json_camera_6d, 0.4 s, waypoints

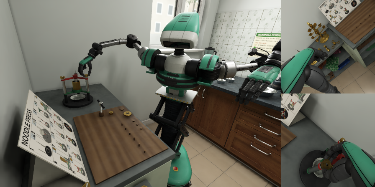R -405 -142 1049, -5 92 39, -79 20 -57, 22, tips 14 29 124, 24 66 125, 6 65 125, -10 43 56, -22 42 51. L 436 16 572, -5 92 39, 90 -12 42, 96, tips 15 12 123, 21 -106 124, 4 -106 125, -13 -107 122, -28 -104 102. Base. Camera 539, 5 -92 -39
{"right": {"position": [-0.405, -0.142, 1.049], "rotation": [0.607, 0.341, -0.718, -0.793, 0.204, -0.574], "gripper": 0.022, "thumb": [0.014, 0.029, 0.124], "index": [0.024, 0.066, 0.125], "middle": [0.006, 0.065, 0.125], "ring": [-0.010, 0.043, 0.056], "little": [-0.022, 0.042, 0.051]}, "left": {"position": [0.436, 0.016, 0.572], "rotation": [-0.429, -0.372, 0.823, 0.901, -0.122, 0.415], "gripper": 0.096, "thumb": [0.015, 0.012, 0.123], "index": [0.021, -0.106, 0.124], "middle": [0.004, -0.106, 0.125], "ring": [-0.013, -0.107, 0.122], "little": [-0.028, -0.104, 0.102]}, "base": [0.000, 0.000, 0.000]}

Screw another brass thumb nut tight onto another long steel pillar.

{"right": {"position": [-0.405, -0.140, 1.048], "rotation": [0.370, 0.383, -0.846, -0.928, 0.105, -0.359], "gripper": 0.023, "thumb": [0.014, 0.028, 0.124], "index": [0.024, 0.067, 0.125], "middle": [0.006, 0.066, 0.125], "ring": [-0.010, 0.043, 0.056], "little": [-0.022, 0.042, 0.051]}, "left": {"position": [0.436, 0.016, 0.571], "rotation": [-0.429, -0.372, 0.823, 0.901, -0.122, 0.415], "gripper": 0.096, "thumb": [0.015, 0.012, 0.123], "index": [0.021, -0.106, 0.124], "middle": [0.004, -0.106, 0.125], "ring": [-0.013, -0.107, 0.122], "little": [-0.028, -0.104, 0.102]}, "base": [0.000, 0.000, 0.000]}
